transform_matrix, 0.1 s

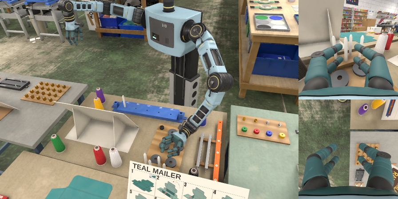R 435 -479 410, 0 0 -100, 86 51 0, 49, tips 19 -33 131, 19 33 131, -19 33 131, -19 -33 131. L 489 389 98, 100 7 1, 7 -100 1, 26, tips 19 21 130, 19 -21 131, -19 -21 131, -19 22 131. Base. Camera 939 844 968, -49 -60 -64, -74 67 -7
right matrix: -0.511 0.860 0.002 0.435 0.860 0.511 -0.001 -0.479 -0.001 0.001 -1.000 0.410; gripper: 0.049; thumb: 0.019 -0.033 0.131; index: 0.019 0.033 0.131; middle: -0.019 0.033 0.131; ring: -0.019 -0.033 0.131
left matrix: -0.007 0.065 0.998 0.489 0.005 -0.998 0.065 0.389 1.000 0.005 0.007 0.098; gripper: 0.026; thumb: 0.019 0.021 0.130; index: 0.019 -0.021 0.131; middle: -0.019 -0.021 0.131; ring: -0.019 0.022 0.131
base: 0.000 0.000 0.000

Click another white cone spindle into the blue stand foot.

right matrix: -0.510 0.860 0.001 0.435 0.860 0.510 0.000 -0.480 0.000 0.001 -1.000 0.410
left matrix: -0.003 0.091 0.996 0.504 0.005 -0.996 0.091 0.399 1.000 0.005 0.002 0.092; gripper: 0.027; index: 0.019 -0.022 0.130; ring: -0.019 0.021 0.131
